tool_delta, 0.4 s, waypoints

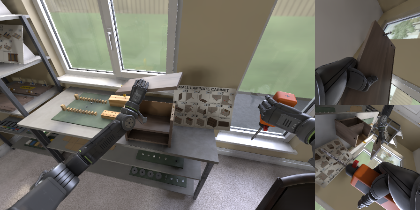R 363 275 329, 44 19 88, -90 4 44, 38, tips 5 2 106, 17 61 109, 3 45 101, -10 45 98, -27 63 93. L -58 327 571, 19 0 98, -38 92 7, 1, tips 28 -33 102, 17 -51 107, 3 -41 103, -11 -52 103, -23 -53 92. Base. Head 12 38. Camera 1482, 0 62 79, 100 0 0

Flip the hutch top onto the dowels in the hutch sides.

R499500499500500500486t498519501i499481497m501489493r501491495l500499500 L503505499501500489499t493459468i497536479m502508495r500500500l500500500 B500500500
